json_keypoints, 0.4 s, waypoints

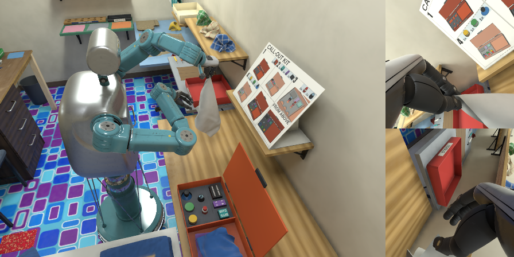R 457 70 250, 73 -23 -64, 25 97 -6, 33, tips 15 24 124, 21 71 125, 4 72 125. L 534 5 455, 5 39 -92, -91 -37 -20, 0, tips 15 -40 125, 22 -50 126, 6 -46 124. Base. Camera 234 -949 1012, 17 73 -66, 97 -23 0
{"right": {"points": [369.1, 97.4, 327.2, 450.0, 44.2, 251.5, 463.2, 95.4, 248.1], "thumb": [15.2, 23.5, 123.9], "index": [21.0, 71.5, 124.9], "middle": [4.1, 71.6, 125.1]}, "left": {"points": [527.9, -41.9, 565.0, 524.9, 1.0, 452.5, 543.0, 8.4, 456.6], "thumb": [14.8, -40.5, 125.4], "index": [22.1, -50.3, 125.7], "middle": [5.8, -45.8, 124.3]}, "base": [0.0, 0.0, 0.000]}

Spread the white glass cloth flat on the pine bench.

{"right": {"points": [396.8, 128.6, 330.5, 451.9, 55.9, 248.2, 476.6, 102.2, 240.9], "thumb": [15.1, 21.6, 124.3], "index": [21.0, 71.4, 124.9], "middle": [4.1, 71.4, 125.2]}, "left": {"points": [528.4, -41.6, 564.9, 524.6, 1.3, 452.5, 543.0, 8.8, 456.5], "thumb": [18.8, -73.0, 110.1], "index": [18.6, -28.6, 115.7], "middle": [4.8, -37.9, 120.2]}, "base": [0.0, -0.1, 0.000]}
